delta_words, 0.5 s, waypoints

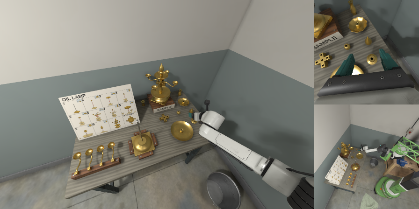R 273 591 449, -2 72 69, 100 0 3, 74. Base. Head 10 47. Camera 688, 0 73 68, 100 0 0

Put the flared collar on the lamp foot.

R right 13 down 77 away 12 tipaway 0 B500500500
